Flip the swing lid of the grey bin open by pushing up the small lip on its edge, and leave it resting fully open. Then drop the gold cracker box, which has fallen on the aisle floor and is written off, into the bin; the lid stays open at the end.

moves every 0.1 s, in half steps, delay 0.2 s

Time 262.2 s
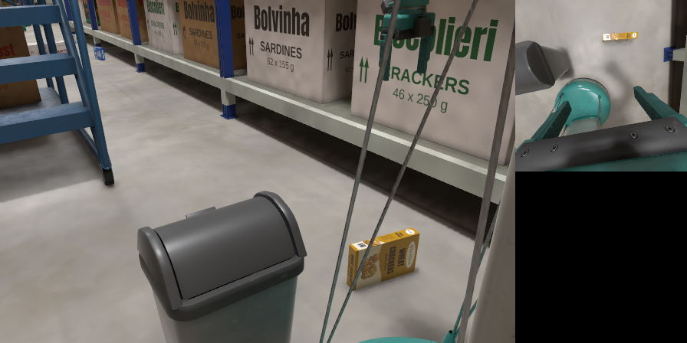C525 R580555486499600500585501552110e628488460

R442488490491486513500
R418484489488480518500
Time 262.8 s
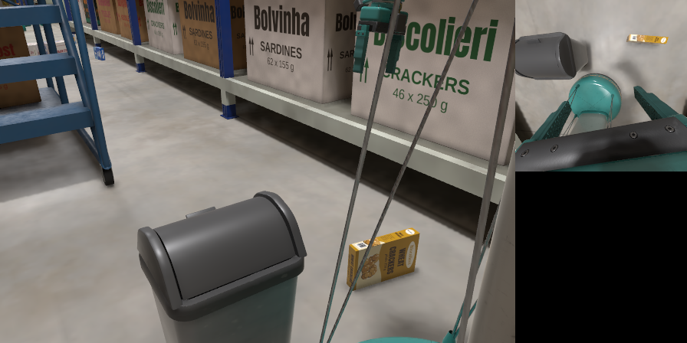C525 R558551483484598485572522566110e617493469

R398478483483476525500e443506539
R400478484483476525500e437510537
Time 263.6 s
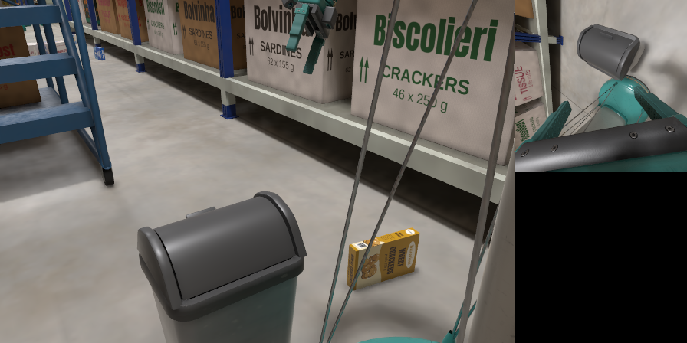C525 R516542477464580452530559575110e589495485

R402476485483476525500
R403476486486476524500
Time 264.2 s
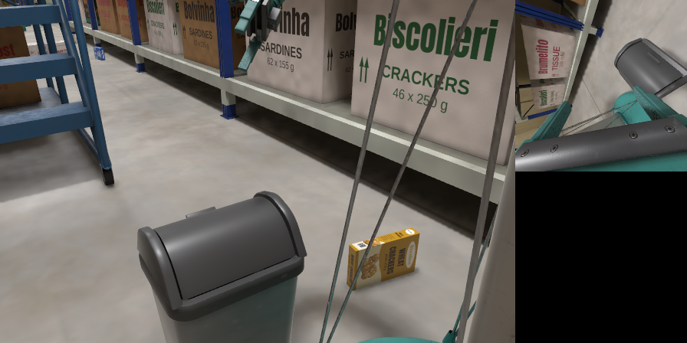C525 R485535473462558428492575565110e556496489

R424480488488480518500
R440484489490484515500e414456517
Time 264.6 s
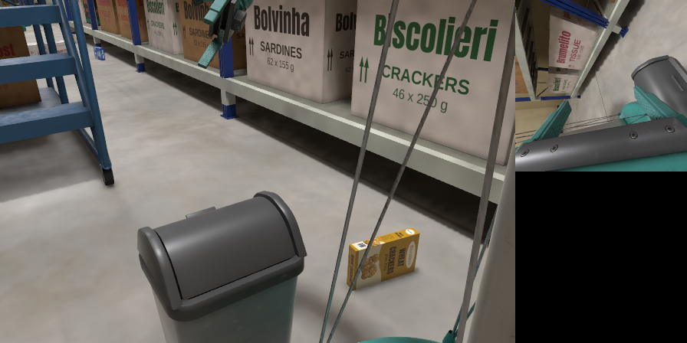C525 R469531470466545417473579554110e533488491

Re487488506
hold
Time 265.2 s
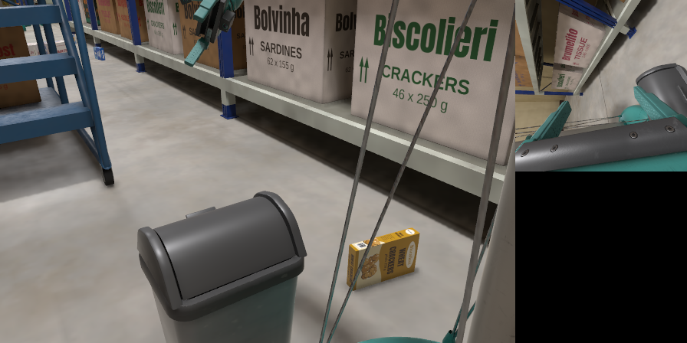C525 R467530470467543416469579553110e529485493

hold
R499498494
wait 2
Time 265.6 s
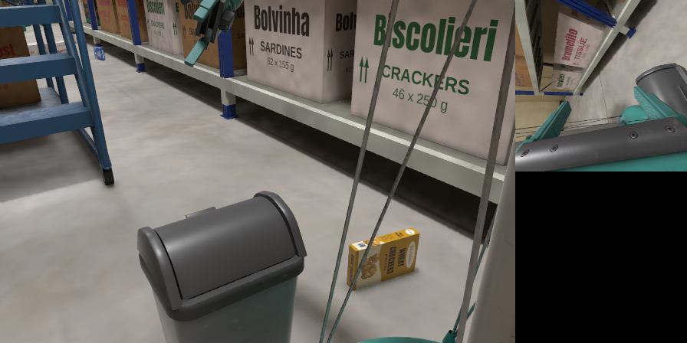C525 R466530470467543416469579553110e529485492

hold
R500500500
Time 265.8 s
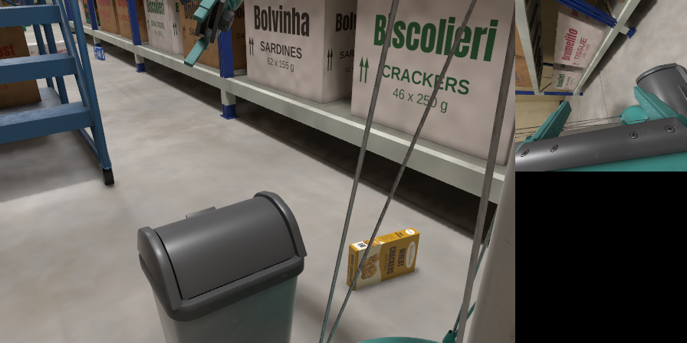C525 R466530470467543416469579553110e529485492

R500504500e499504502
R499512497e500514500
R501522496e500524500
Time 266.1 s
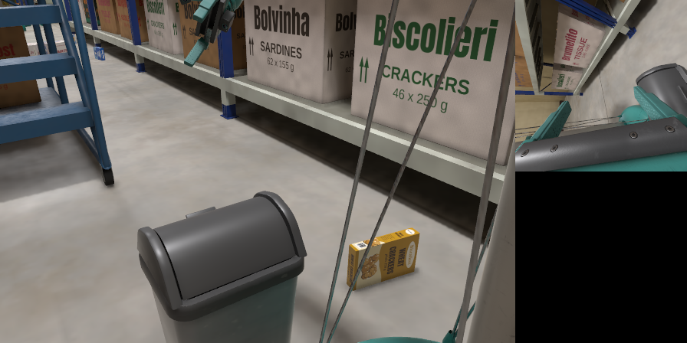C525 R466531470467543416469579553110e529485493

R499528497e499528502
R501536498e499536502
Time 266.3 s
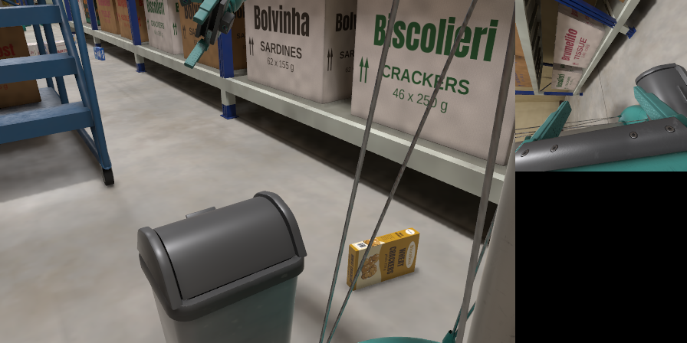C525 R466532470467544416469579553110e529488492

R499542497e499540502
R499550497e494538501
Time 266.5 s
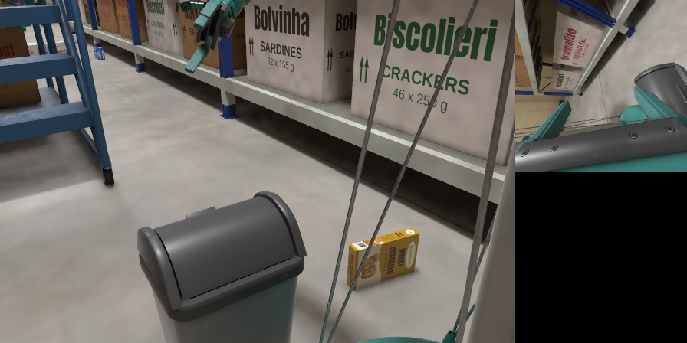C525 R466536470467543416469579553110e529492493

R499552497e494538501
R499546497e497540501
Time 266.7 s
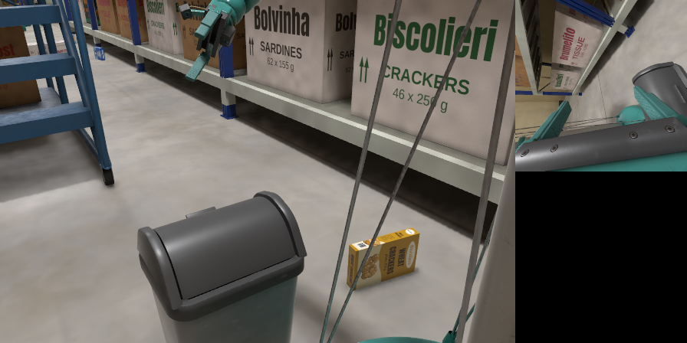C525 R466541470467543416469579553110e528496493

R499542497e499542502
R501542498e499540502
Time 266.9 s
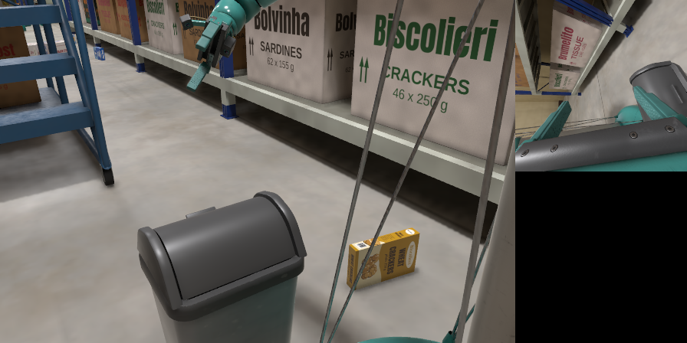C525 R466547470467543416469579553110e528501493

R501540498e500540500
R499540497e500542500
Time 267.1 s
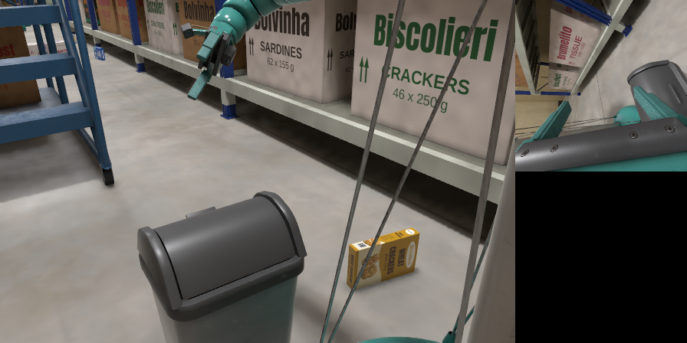C525 R466551470467543416469579553110e528505493

R499542497e497542501
R499544497e497542501
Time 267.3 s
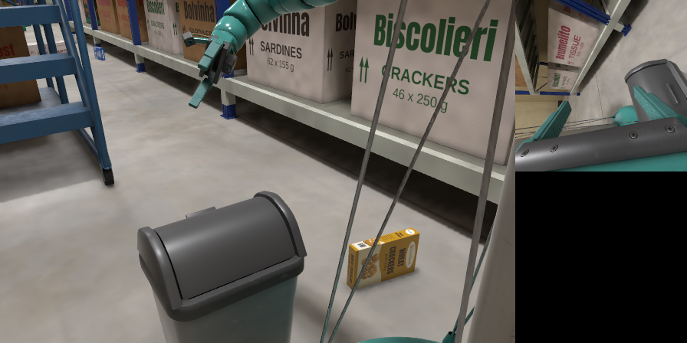C525 R466556470467544416469579553110e528510493

R499544497e499542502
R499538497e500540500
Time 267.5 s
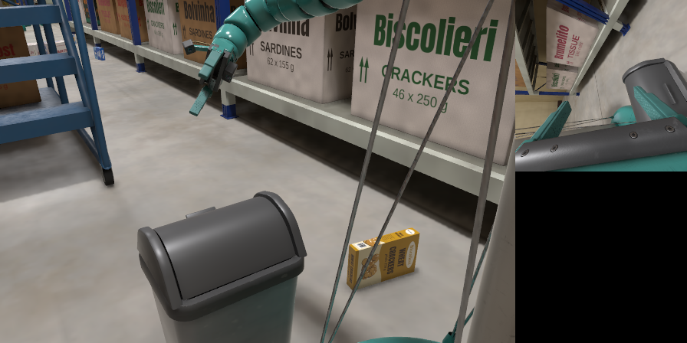C525 R466560470467543416469579553110e528515493

R501540498e499540502
R501540498e499540502
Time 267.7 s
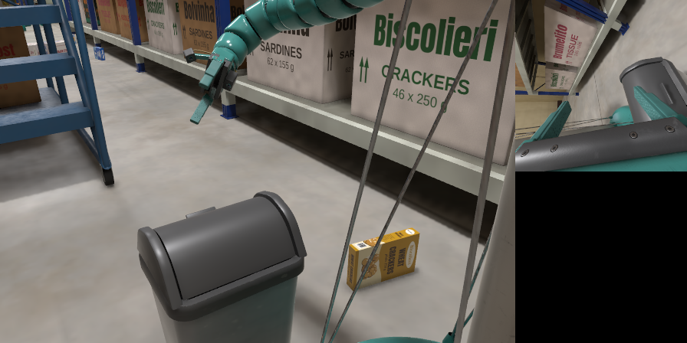C525 R466565470467543416469579553110e528519493

R501540498e499540502
R499542497e497540501
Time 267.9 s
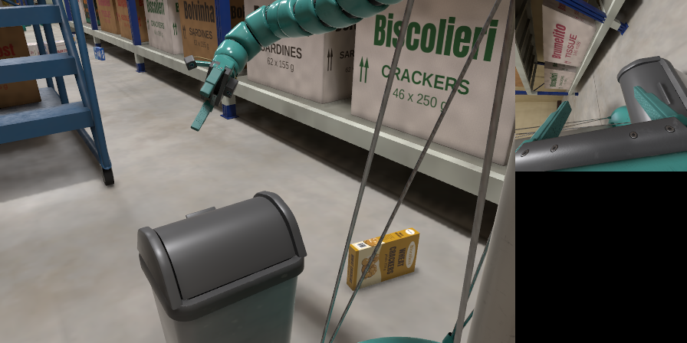C525 R466570470467543416469579553110e528524493

R499542497e497542501
R499542497e499544502
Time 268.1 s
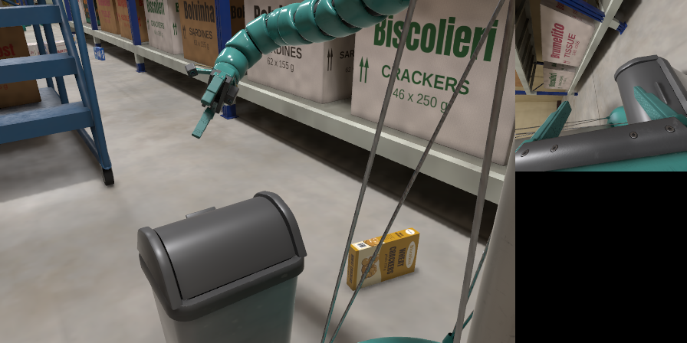C525 R467574470467543416469579553110e528528493

R501540498e500542500
R501542498e499542502
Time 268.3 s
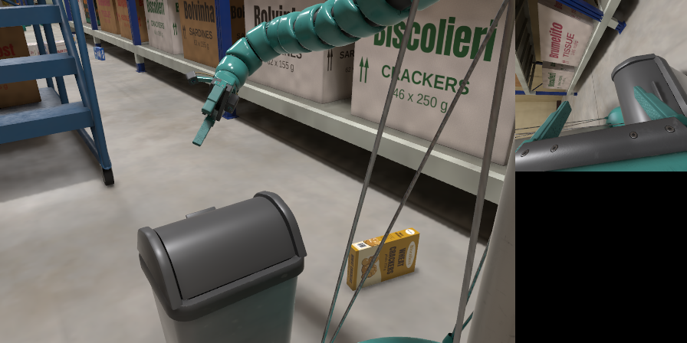C525 R466578470467543416469579553110e528533493

R499542497e499542502
R498542499e497540501
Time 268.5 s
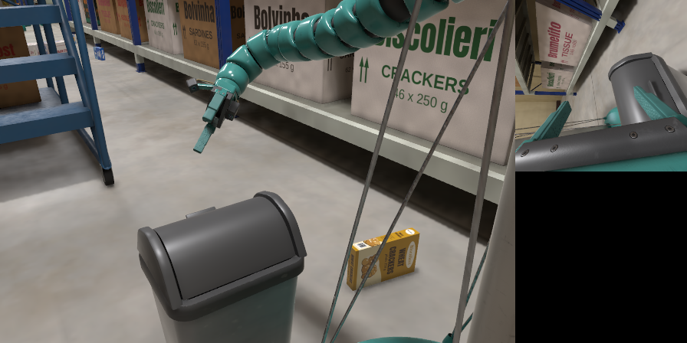C525 R466583470467543416469579553110e528537493

R500542500e497540501
R501544498e500544500
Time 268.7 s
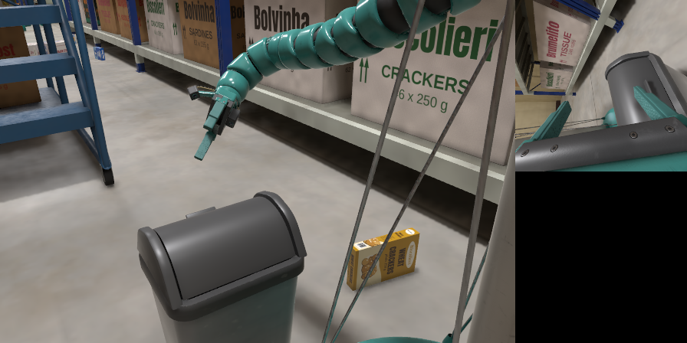C525 R466588470467543416469579553110e528542493

R499544497e500544500
R499542497e500542500
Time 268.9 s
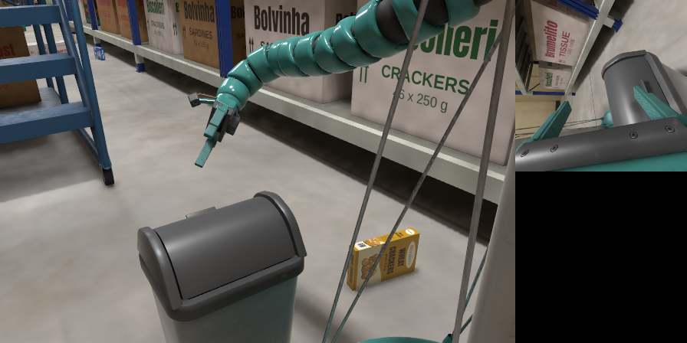C525 R466592470467543416469579553110e528547493

R501542498e499540502
R501542498e499540502
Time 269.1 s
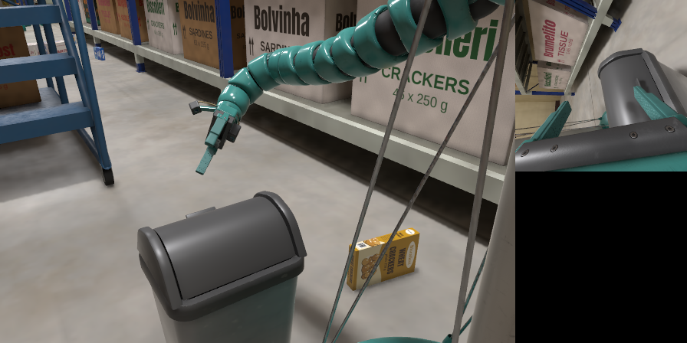C525 R466597470467543416469579553110e528551493

R498540499e499540502
R498538499e500542500
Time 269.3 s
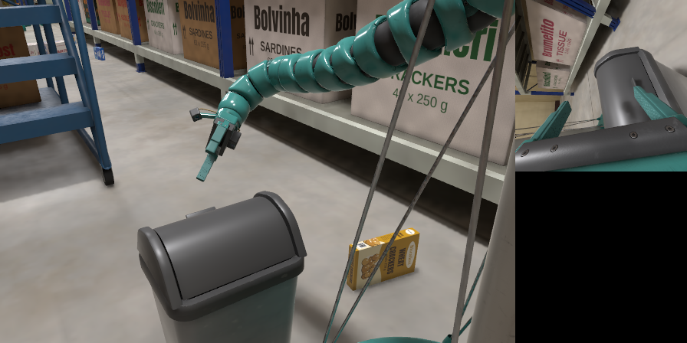C525 R467602470467543416469579553110e528556493

R501534498e503544499
R501528498e504540498
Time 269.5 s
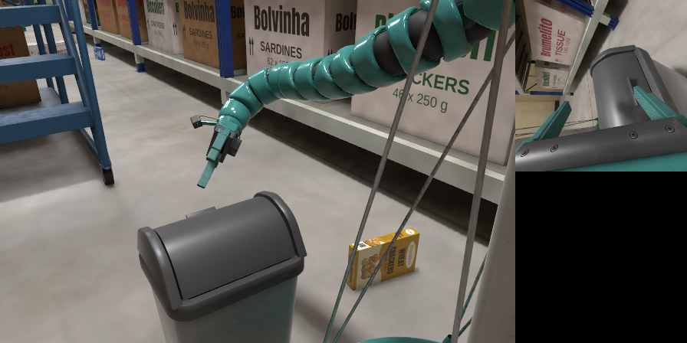C525 R466606470467543416469579553110e528560493

R501518498e501526498
R499510497e500512500
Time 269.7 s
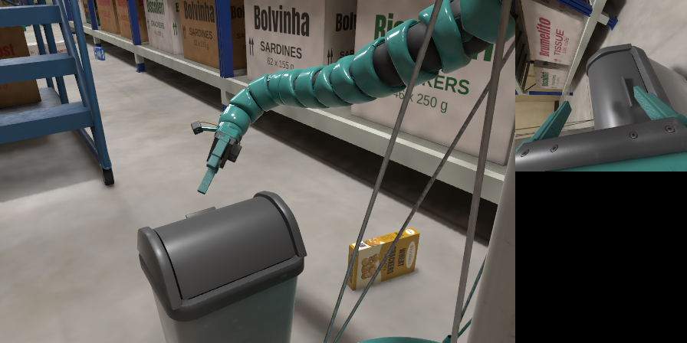C525 R466610470467544416469579553110e529565493

hold
hold
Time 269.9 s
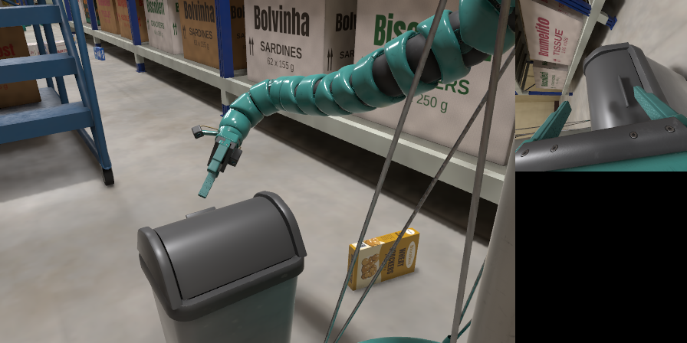C525 R466611470467544416469579553110e529567492

R501500498
hold
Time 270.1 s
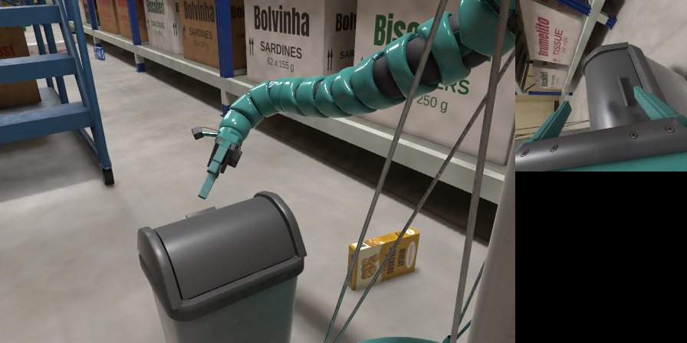C525 R466611470467543416469579553110e529567493

hold
R497508486
R494518472
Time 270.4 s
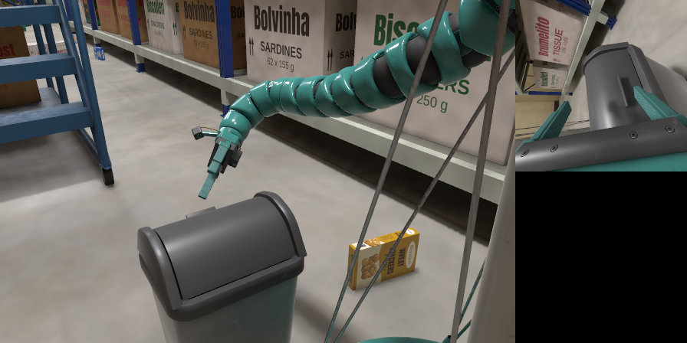C525 R466611470467543416469579553110e529567493

R494524462
R494522462502500501500
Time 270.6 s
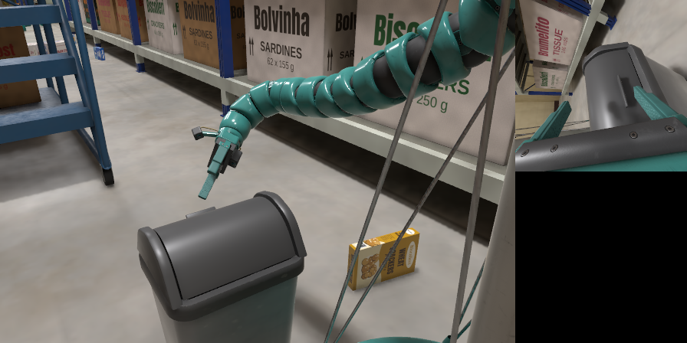C525 R466613468467544416469579553110e529569491

R502520465
R510516471
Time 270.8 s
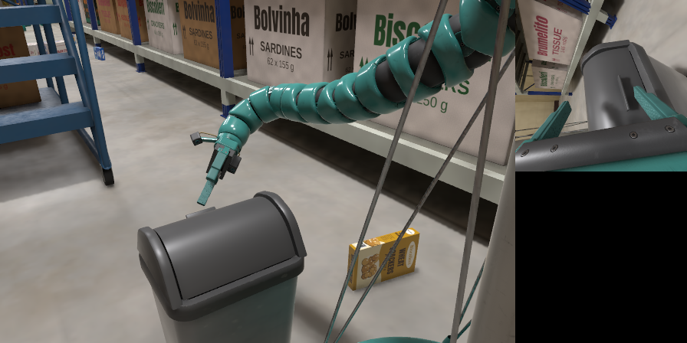C525 R465615464467544416469579553110e530573488

R512506479
R509498487
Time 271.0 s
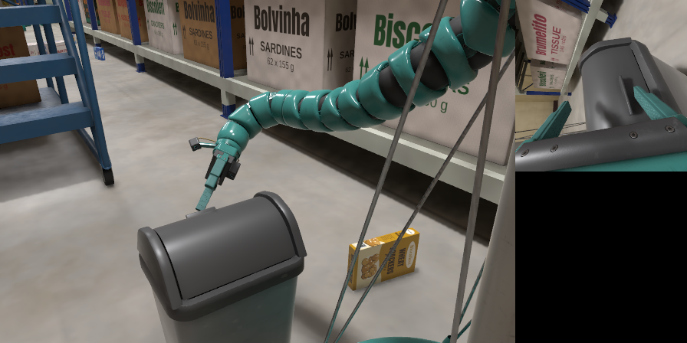C525 R466617461467544416469578553110e532576486

R504490493
R501484496503500502500
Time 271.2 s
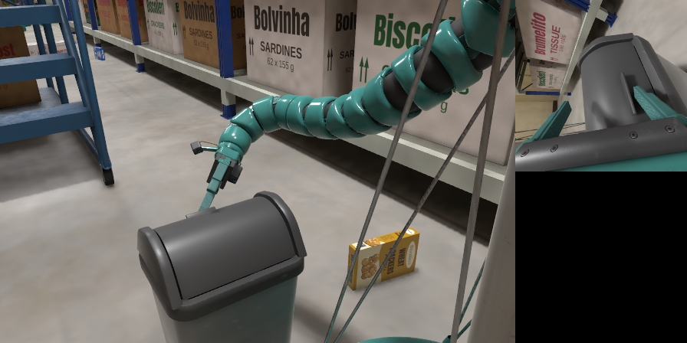C525 R467618459467544416469578554110e534578484

R497480501505500503500
R497474501507500504500
